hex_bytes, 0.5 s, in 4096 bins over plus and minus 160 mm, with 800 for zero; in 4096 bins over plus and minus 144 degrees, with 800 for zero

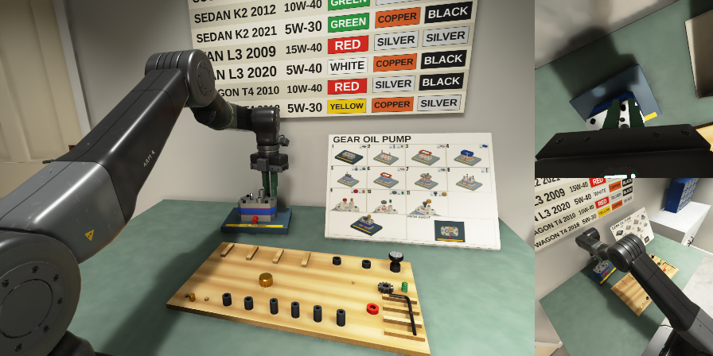R -6 315 921, 0 100 0, 85 0 -53, 15. Base. Camera 410, -1 28 96, 100 5 0

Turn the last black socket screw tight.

7FB7FA7FF8007FF7FCFFF800800800
